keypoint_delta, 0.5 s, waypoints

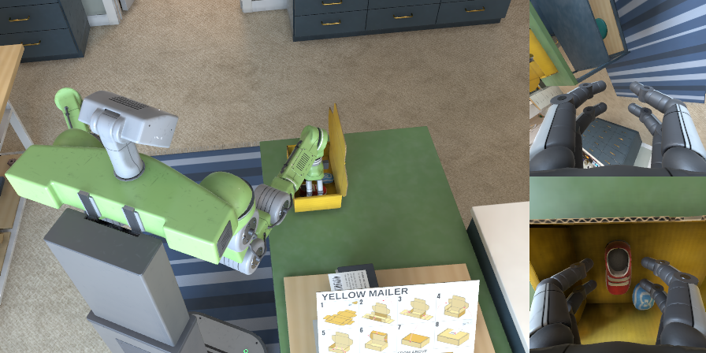R 93 1518 1172, 0 100 0, -9 0 100, 67, tips 19 -42 147, 18 41 147, -18 42 146, -18 -42 146. L -564 1400 1334, 57 82 7, -80 53 29, 33, tips 18 24 146, 18 -24 147, -18 -24 146, -18 24 146. Base. Camera 2350, -4 78 63, 100 5 0

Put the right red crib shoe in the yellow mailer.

R502418496503499492499501501t500500500i500500500m500500500r500500500 L500500500503498499496503501i500499500m500500500r500500500 B500500500
